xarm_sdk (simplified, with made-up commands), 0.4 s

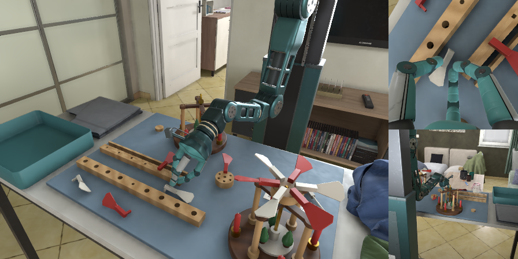R 547 -151 54, 41 -32 -86, -91 -18 -37, 14, tips 0 -29 152, 7 4 152, -7 4 152. Base. Camera 1016 177 566, -74 -43 -52, -51 86 1
arm.set_servo_cartesian([547.1, -151.4, 53.9, -156.8, -21.1, -87.9])
arm.set_gripper_position(81)
arm.move_thumb(0.0, -29.3, 152.5)
arm.move_index(7.2, 4.2, 151.9)
arm.move_middle(-7.2, 4.2, 152.0)
base.move(0.0, 0.0, 0.0)

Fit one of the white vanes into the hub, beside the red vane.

arm.set_servo_cartesian([555.1, -157.6, 48.6, -163.7, -12.8, -82.7])
arm.set_gripper_position(69)
arm.move_thumb(0.0, -29.5, 153.1)
arm.move_index(5.8, 3.4, 151.3)
arm.move_middle(-5.7, 3.3, 151.3)
base.move(0.1, 0.0, 0.0)
